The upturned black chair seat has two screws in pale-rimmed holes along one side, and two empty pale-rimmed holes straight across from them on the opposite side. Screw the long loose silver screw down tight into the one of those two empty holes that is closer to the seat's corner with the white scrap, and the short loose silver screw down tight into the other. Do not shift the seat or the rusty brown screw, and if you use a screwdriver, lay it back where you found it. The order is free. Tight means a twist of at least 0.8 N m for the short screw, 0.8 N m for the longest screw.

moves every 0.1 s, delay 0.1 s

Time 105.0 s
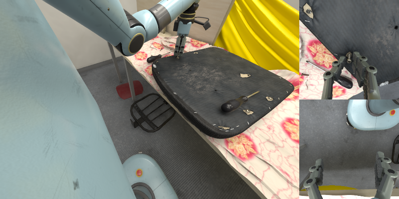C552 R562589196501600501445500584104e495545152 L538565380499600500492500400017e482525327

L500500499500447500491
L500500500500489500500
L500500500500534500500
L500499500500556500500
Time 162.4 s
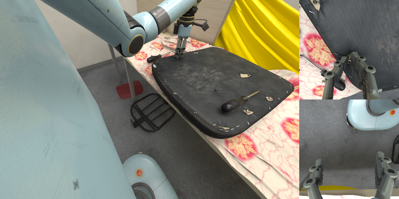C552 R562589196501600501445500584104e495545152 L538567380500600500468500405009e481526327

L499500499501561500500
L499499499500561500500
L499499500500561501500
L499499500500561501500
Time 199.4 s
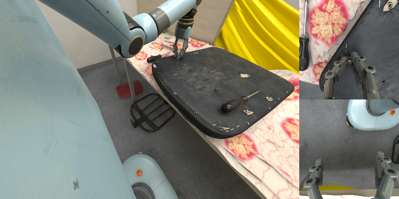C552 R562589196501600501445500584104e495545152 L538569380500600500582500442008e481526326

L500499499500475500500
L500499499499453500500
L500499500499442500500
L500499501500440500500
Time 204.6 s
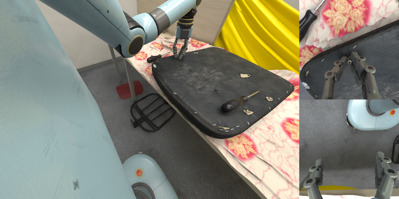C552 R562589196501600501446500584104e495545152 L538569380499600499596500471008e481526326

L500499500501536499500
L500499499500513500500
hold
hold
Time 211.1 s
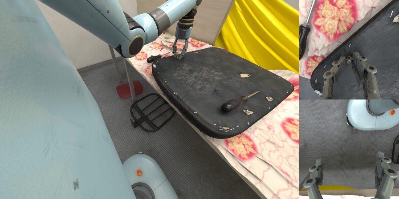C552 R562589196501600501445500584104e495545152 L538569380500600500599500485017e481526326

L500500500499440500500
L500500500500439500500
L500499499500439500500
L500499500499440500500
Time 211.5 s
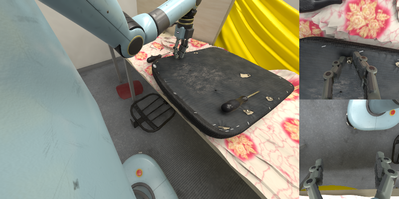C552 R562589196501600501445500584104e495545152 L538569380500600500574500567017e481526326

L500500500499440500500
L499500500500439500500
L499500499500439500500
L500499500500440500500
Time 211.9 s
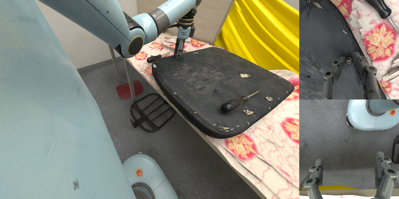C552 R562589196501600501445500584104e495545152 L538569380500600500494500600017e481527326

L500500500500440500500
L500500500500439499500
L500500500499439499500
L500499500499440500500
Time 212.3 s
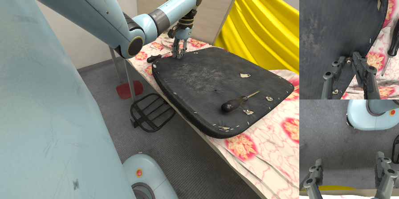C552 R562589196501600501445500584104e495545152 L538569380500600501419500558017e481527326

L500499500500440500500
L500500500500439500500
L500500500500439499500
L500499500500440499500
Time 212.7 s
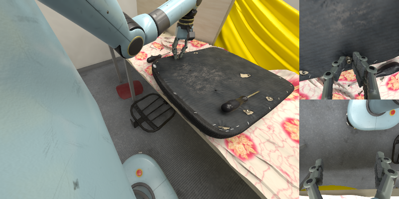C552 R562589196501600501445500584104e495545152 L538569380500600501404500473017e481527326

L499499499499440500500
L499500499499439500500
L500500500500439500500
L500500500500440500500
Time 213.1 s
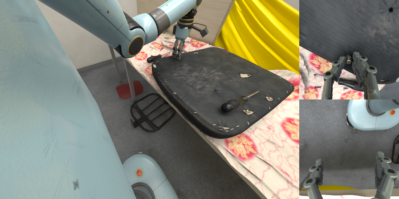C552 R562589196501600501445500584104e495545152 L538569380499600500460500408017e481526326

L500499500500440500500
L500499500500447500491
L500499500500488500500
L500500500500534500500
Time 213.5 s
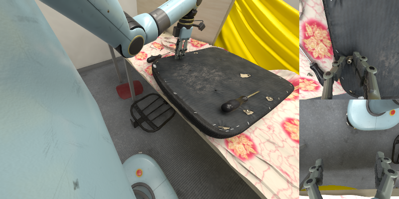C552 R562589196501600501445500584104e495545152 L538569380499600500535500406014e481526326

L500500499500557500500
L500499499500561500500
L500499499500560500500
L500499499500560500500
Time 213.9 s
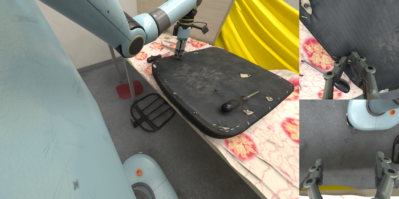C552 R562589196501600501445500584104e495545152 L538569380499600500457500409009e481526326

L499499499500561500500
L499499500500561500500
L499499500500561500500
L499499500501560500500
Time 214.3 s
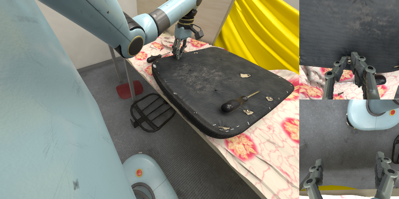C552 R562589196501600501445500584104e495545152 L538569380500600500406500466009e481526326

L499499500501560500500
L499499500501561500500
L499499500501561501500
L499499500501561501500
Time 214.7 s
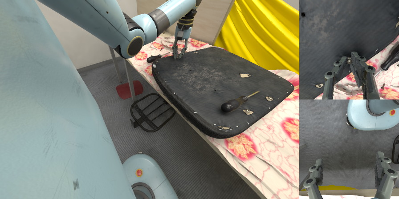C552 R562589196501600501445500584104e495545152 L538569380501600500420500561008e481527326

L499499500500561500500
L499499500500560500500
L499499501501560500500
L500499501501561500500
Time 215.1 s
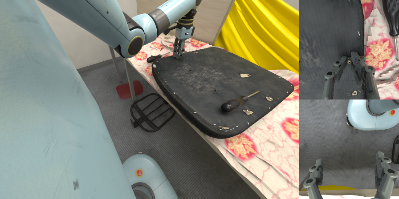C552 R562589196501600501445500584104e495545152 L538569380500600500497500600008e481526326

L500499500501561500500
L500499500500561500500
L500500500500561500500
L500499500501560500500
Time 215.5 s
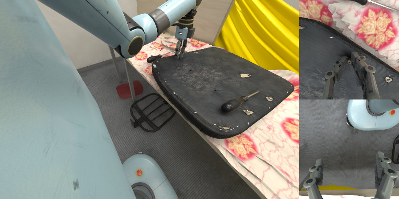C552 R562589196501600501445500584104e495545152 L538569380500600499576501565008e481526326

L500499500501560500500
L500500500500561500500
L500500500500561500500
L500499500500557500500
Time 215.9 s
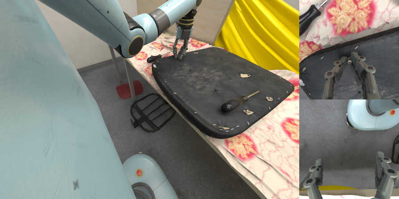C552 R562589196501600501446500584104e495545152 L538570380499600500600501493008e481526326

L500499500500536500500
hold
L500500499500502499500
hold
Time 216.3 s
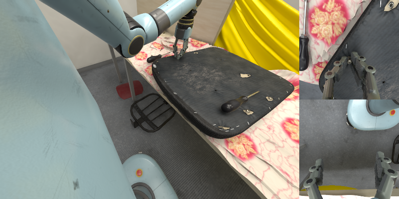C552 R562589196501600501445500584104e495545152 L538570380499600500582500443008e481526326

hold
L500499499500475500508
L500499499499451500500
L500500500499441500500
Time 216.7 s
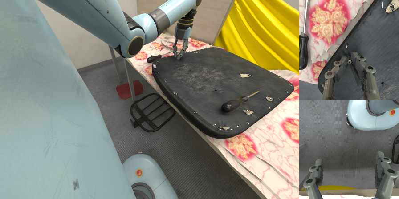C552 R562589196501600501445500584104e495545152 L538569380500600500593500464013e481526326

L500500501500440500500
L500500500500439500500
L500500499500439500500
L500500499499439500500
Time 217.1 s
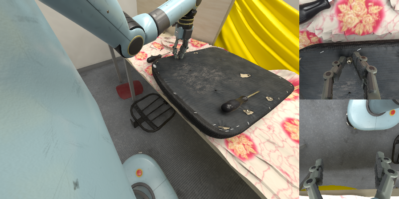C552 R562589196501600501445500584104e495545152 L538569380500600500587500549017e481526326

L500500500499439500500
L500500500500439500500
L499500500500440500500
L499500500500440499500
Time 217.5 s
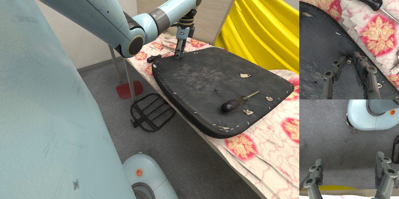C552 R562589196501600501445500584104e495545152 L538569380500600500516500599017e481527326

L500500500500439499500
L500500500499439500500
L500500499499440500500
L500500500500440500500
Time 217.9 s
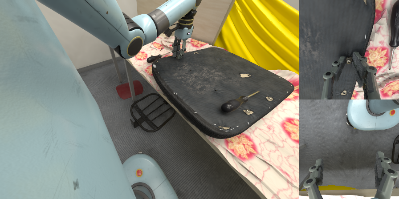C552 R562589196501600501445500584104e495545152 L538569380500600500434500575017e481527326

L500500500500439500500
L500500499499439499500
L500500499499440499500
L500500500500440500500
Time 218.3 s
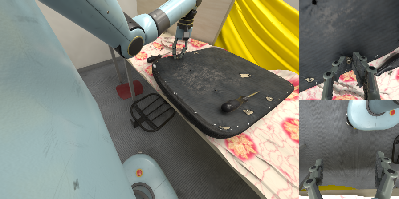C552 R562589196501600501445500584104e495545152 L538569380500600500400500495017e481527326

L500500500500439500500
L500500500500439500500
L500500500500439500500
L500500500500439499500
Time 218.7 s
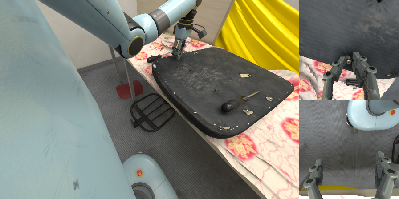C552 R562589196501600501445500584104e495545152 L538569380499600500441500419017e481526326

L500500500500440499500
L500500500500440500500
L500500500500447500492
L500500500500489500500
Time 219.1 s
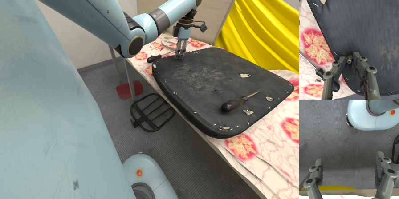C552 R562589196501600501445500584104e495545152 L538570380499600500524500403017e481526326

L500500500500534500500
L500499499500556500500
L500499499501560500500
L500500499501561500500
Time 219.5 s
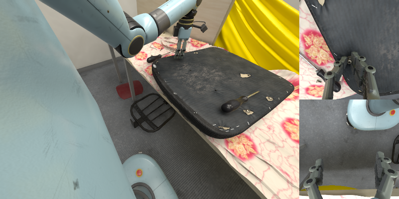C552 R562589196501600501445500584104e495545152 L538569380499600500479500402009e481526326

L499500499500561500500
L499500499500561500500
L499500500500561501500
L499500500501561501500
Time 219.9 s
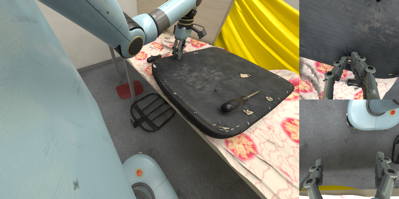C552 R562589196501600501445500584104e495545152 L538570380500600500411500455009e481526326

L499500500501560500500
L499500500500560500500
L499500500501561500497
L499500500501561500500
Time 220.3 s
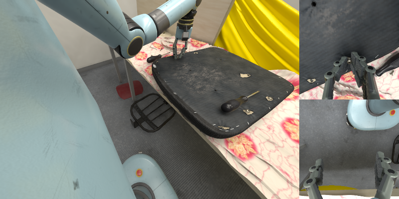C552 R562589196501600501445500584104e495545152 L538570380500600500409500541009e481527326

L499500501501561500507
L500500501501561500500
L500500500501561500500
L500500500501560500500
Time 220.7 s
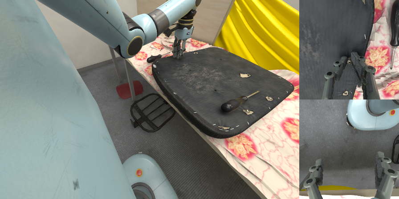C552 R562589196501600501445500584104e495545152 L538570380501600500475500597009e481527326

L500500500501560500500
L500500500501561500500
L500500500500561500500
L500500500500561500500
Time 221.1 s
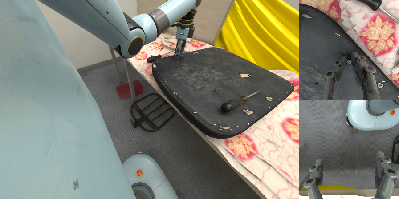C552 R562589196501600501445500584104e495545152 L538570380500600500560500580009e481526326

L500500500501561500500
L500500500500561500500
L500500500500561500500
L500500500500561499500
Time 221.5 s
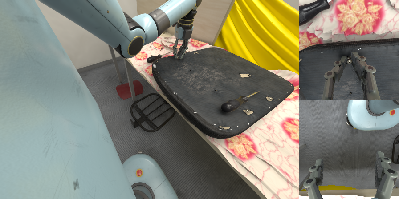C552 R562589196501600501445500584104e495545152 L538570380499600499600501504009e481526326

L500500500500556500500
L500500500500536500500
hold
hold
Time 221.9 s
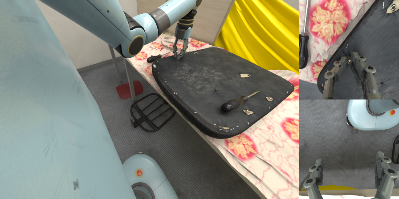C552 R562589196501600501445500584104e495545152 L538570380500600500582500443009e481526326

hold
hold
L500500499500476500510
L500500499500451500508
L500500500500440500500
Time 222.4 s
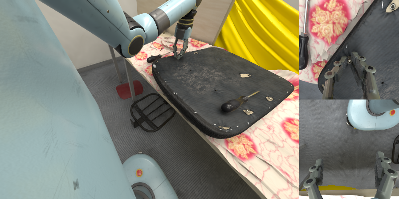C552 R562589196501600501445500584104e495545152 L538570380500600500593500463015e481526326

L500500500500439499500
L500500500499439499500
L500500500499439500500
L500500500499440500500
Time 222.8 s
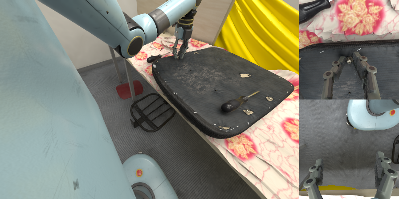C552 R562589196501600501445500584104e495545152 L538569380500600499587500549017e481526326

L500500499500440500500
L500500499500439500500
L500500500500439500500
L500500500500440500500
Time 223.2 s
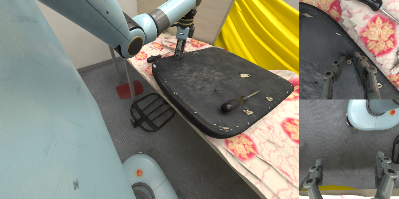C552 R562589196501600501445500584104e495545152 L538569380500600500516500599017e481527326

L500500500500440499500
L500500500499439499500
L500500500499439499500
L500500500500439500500
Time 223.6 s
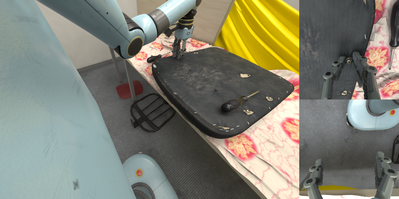C552 R562589196501600501445500584104e495545152 L538569380500600500442500582017e481527326

L500501499500440500500
L500500499499440500500
L500500500499439499500
L500500500500439499500
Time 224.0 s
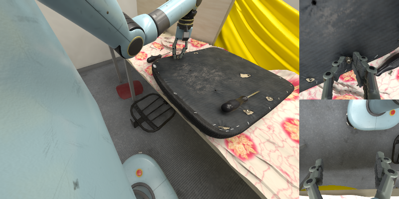C552 R562589196501600501445500584104e495545152 L538569380500600500400500496017e481527326

L500500500500439500500
L500500500500440500500
L500500500500440500500
L500500499500439499500
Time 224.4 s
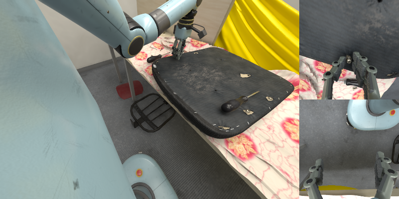C552 R562589196501600501445500584104e495545152 L538569380499600500441500420017e481526326

L500500500500439499500
L500500500499439500500
L500500500499448500491
L500500500500489500500
